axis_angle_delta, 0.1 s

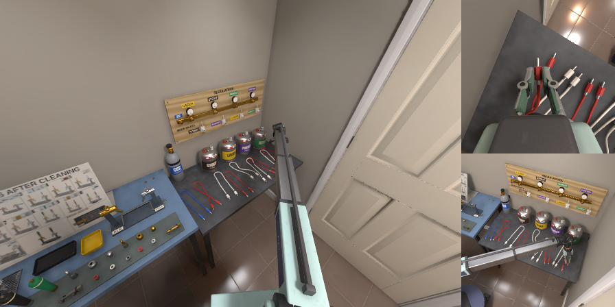R 1007 -349 93, -17 -40 -90, -91 42 -2, 15. Head -4 38. Camera 41 164 865, 78 -5 -62, -6 -100 0

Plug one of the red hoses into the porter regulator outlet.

position: 3.5 3.6 4.9; rotation: -0.07 -0.18 0.98 12.3; gripper: 0.7
head: -0.2 0.0
